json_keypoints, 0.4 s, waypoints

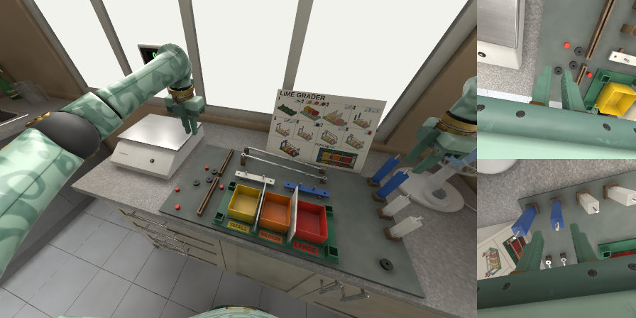R 476 -499 198, 0 0 -100, -97 25 0, 40. L 597 191 212, 0 0 -100, -26 -97 0, 16. Base. Camera 128 3 532, 72 3 -70, 4 -100 0
{"right": {"points": [476.3, -499.3, 317.9, 505.2, -506.7, 197.8, 447.3, -491.5, 197.9]}, "left": {"points": [596.6, 191.3, 332.3, 592.1, 174.0, 212.3, 601.4, 208.7, 212.3]}, "base": [0.0, 0.0, 0.000]}

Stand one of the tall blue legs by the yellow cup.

{"right": {"points": [475.0, -498.8, 247.0, 503.8, -506.5, 126.9, 446.0, -490.7, 127.0]}, "left": {"points": [596.4, 190.5, 332.1, 592.1, 173.4, 212.0, 601.3, 208.1, 212.1]}, "base": [0.0, 0.1, 0.000]}
